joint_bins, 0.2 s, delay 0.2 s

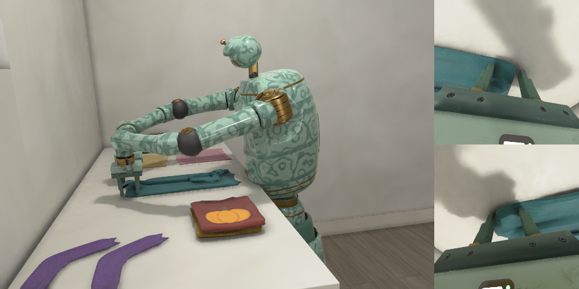R joints 97 10 -100 51 -106 86 -76, 639 -72 817, 0 14 -99, -100 0 0, 49. L joints 86 13 -76 57 -134 101 100, 631 80 819, 1 -16 -99, 100 0 1, 49. Torso joints 238. Base. Camera 464 1466 1282, -13 -97 -22, -99 14 -6

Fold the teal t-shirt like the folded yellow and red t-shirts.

128 129 128 130 128 128 129 104 128 128 128 129 128 128 128 104 128 128 128 128
